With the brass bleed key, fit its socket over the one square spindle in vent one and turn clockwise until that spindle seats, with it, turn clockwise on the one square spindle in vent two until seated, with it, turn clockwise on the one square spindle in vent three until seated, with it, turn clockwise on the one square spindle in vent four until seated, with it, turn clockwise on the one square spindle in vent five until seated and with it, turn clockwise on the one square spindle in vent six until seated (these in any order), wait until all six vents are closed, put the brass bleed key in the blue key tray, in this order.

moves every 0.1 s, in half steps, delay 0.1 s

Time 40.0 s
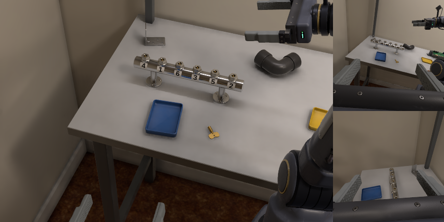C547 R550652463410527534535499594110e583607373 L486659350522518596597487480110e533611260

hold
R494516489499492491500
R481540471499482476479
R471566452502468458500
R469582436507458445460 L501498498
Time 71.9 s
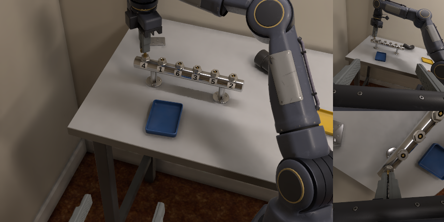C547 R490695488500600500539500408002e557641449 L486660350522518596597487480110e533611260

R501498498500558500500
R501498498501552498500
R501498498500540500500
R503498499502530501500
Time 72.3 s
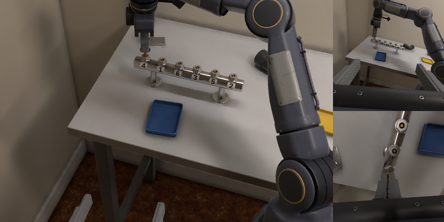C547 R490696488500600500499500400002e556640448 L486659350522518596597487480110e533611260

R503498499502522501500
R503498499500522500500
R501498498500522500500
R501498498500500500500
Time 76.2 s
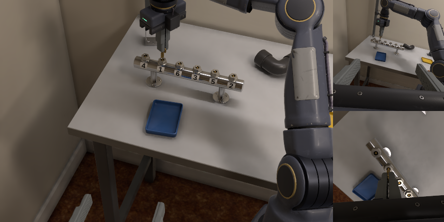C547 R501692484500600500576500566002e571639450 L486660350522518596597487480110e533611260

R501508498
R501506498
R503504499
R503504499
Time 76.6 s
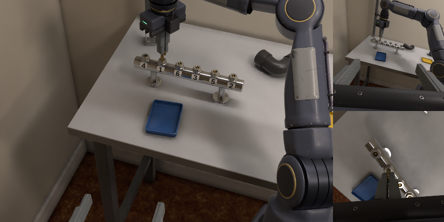C547 R501694484500600500576500566002e572639450 L486659350522518596597487480110e533611260

R501502498502502501500
R501502498502506501500
R501500498502512501500
R501500498500514500500
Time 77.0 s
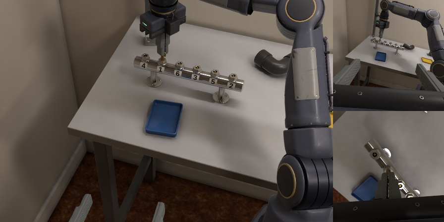C547 R501695484500600501577500564002e572639450 L486659350522518596597487480110e533611260

R501498498500510500500
hold
hold
R501498498500546500500
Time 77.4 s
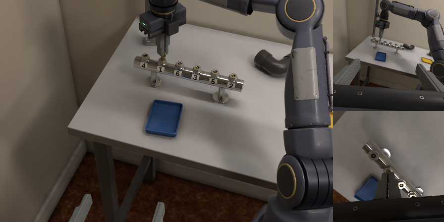C547 R501695484500600500581500559002e572639450 L486660350522518596597487480110e533611260

R501498498500592500500
R501498498502614501500e495488490
R501498498502614501500
R503498499499614502500
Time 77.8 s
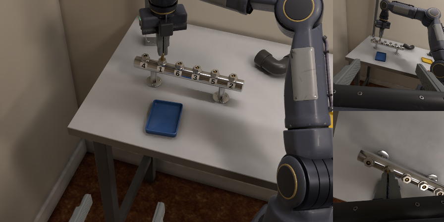C547 R501695484500600500599500512002e571637448 L486660350522518596597487480110e533611260

R503498499500614500500
R503498499500614500500
R503498499500618500500
R503498499500614500500e493492491
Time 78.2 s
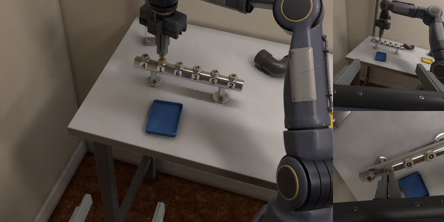C547 R501695484500600500576500435002e569634445 L486660350522518596597487480110e533611260

R503498499500616500500
R503498499500616500500
R503498499500616500500
R503498497500618500500
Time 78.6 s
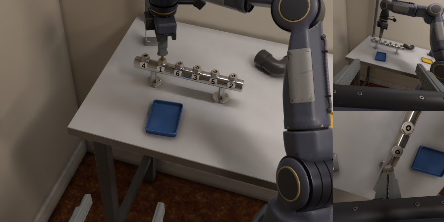C547 R501695484499600500506500400002e568631443 L486659350522518596597487480110e533611260

R503498497500614500500e492494493
R503498497498614499500
R503498497498616499500
R501498496500618500500
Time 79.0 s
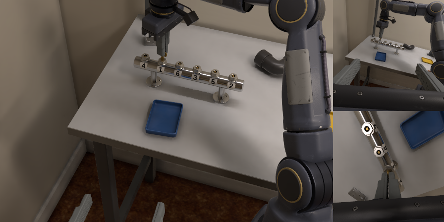C547 R501695485499600501432500427002e567630441 L486660350522518596597487480110e533611260

R501498496500618500500
R501498496500616500500
R501498496499616502500e493496495
R501498496499618502500
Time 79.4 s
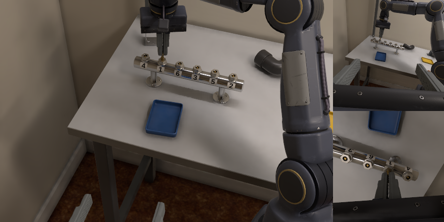C547 R501695485500600501400500500002e564627438 L486659350522518596597487480110e533611260

R501498496499616502500
R501498496498616499500
R501498498500616500500
R501498498499616502500
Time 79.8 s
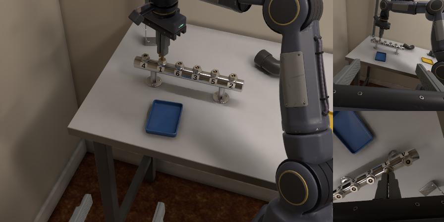C547 R501695485500600501432499574002e563626436 L486659350522518596597487480110e533611260

R501498498499614502500
R501496498500616500500e493496495
R501496498500608500500
R501496498502572501500
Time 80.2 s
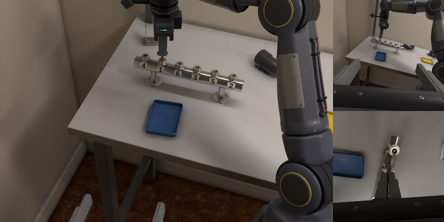C547 R501695484500600500507500600002e560625434 L486659350522518596597487480110e533611260

R501496498502530501500
hold
hold
hold
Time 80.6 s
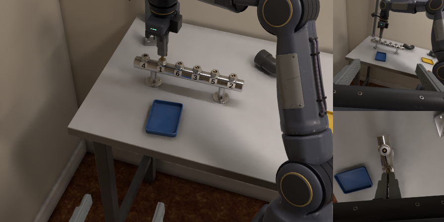C547 R501695484500600501538499592002e560625434 L486660350522518596597487480110e533611260

R501496498499500502532
hold
hold
R501498498
hold
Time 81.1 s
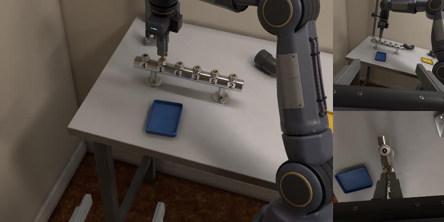C547 R501695484500600500538500592013e560625434 L486659350522518596597487480110e533611260

hold
hold
hold
R503498499500486500500
R501498498500442500500
